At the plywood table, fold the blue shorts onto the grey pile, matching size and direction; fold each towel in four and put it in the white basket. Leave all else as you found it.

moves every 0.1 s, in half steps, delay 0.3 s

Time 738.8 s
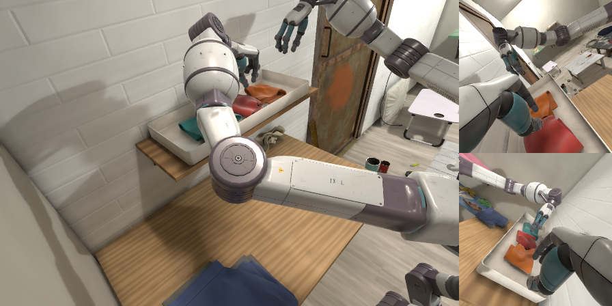C538 R551585522476597496425479437042t521527653i530589655m505590655e658601497 L505596472509598518429519433007t521461653i524423655m508446593e492593347

hold
hold
hold
Lt500505501i499492501m500500504
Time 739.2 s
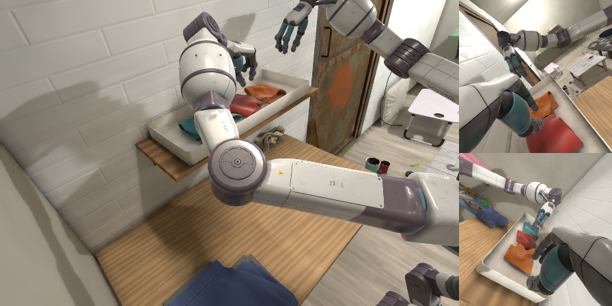C538 R551585522476597496425479437042t521527653i530589655m505590655e658601497 L504594471510598520429521433008t521462653i524422655m508446593e492593346

Lt499521503i499475503m499497523
Lt500537502i501466502m498472550
Lt501540499i503462498m496434554
Lt501532495i507472495m499437535
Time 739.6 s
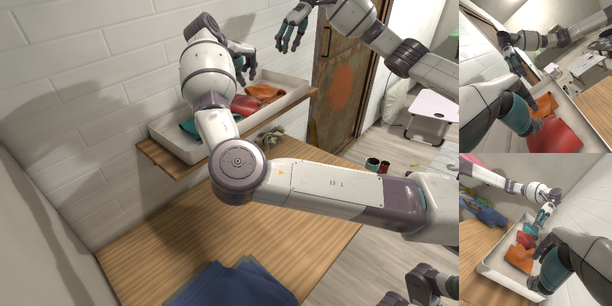C538 R551585522476597496425479437042t521527653i530589655m505590655e658601497 L504594471510598519429521433010t521463654i524420655m508446594e492593346

Lm500457510
Lm501479500
hold
hold
